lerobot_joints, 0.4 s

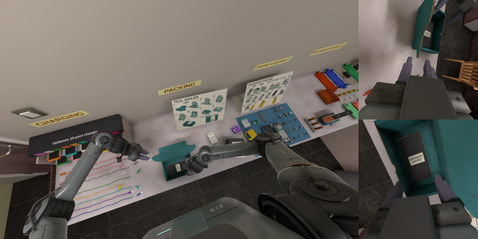R joints 23 36 -88 105 -37 -50 44, 193 -63 957, 3 22 -97, 98 -19 -1, 79. L joints 35 38 -58 82 -81 -2 31, 341 156 1049, -37 -48 -79, -92 6 39, 30. Torso joints 740. Base. Head -20 69. Camera 213 -19 1847, 34 -12 -93, -34 -94 0
{"right_j1.pos": 23.4, "right_j2.pos": 36.3, "right_j3.pos": -87.9, "right_j4.pos": 105.2, "right_j5.pos": -36.5, "right_j6.pos": -49.8, "right_j7.pos": 44.3, "right_grip.pos": 84, "left_j1.pos": 34.6, "left_j2.pos": 38.1, "left_j3.pos": -58.1, "left_j4.pos": 81.5, "left_j5.pos": -80.9, "left_j6.pos": -1.7, "left_j7.pos": 30.7, "left_grip.pos": 32, "t1.pos": 740.1, "forward.pos": 0.0, "left.pos": 0.0, "turn_left.pos": 0.0, "pan.pos": -20.1, "tilt.pos": 68.8}

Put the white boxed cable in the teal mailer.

{"right_j1.pos": 19.8, "right_j2.pos": 50.4, "right_j3.pos": -87.0, "right_j4.pos": 110.4, "right_j5.pos": -28.4, "right_j6.pos": -46.1, "right_j7.pos": 48.2, "right_grip.pos": 84, "left_j1.pos": 34.6, "left_j2.pos": 38.0, "left_j3.pos": -58.2, "left_j4.pos": 81.4, "left_j5.pos": -80.9, "left_j6.pos": -1.7, "left_j7.pos": 30.6, "left_grip.pos": 32, "t1.pos": 740.9, "forward.pos": 0.0, "left.pos": 0.0, "turn_left.pos": 0.0, "pan.pos": -20.1, "tilt.pos": 68.8}
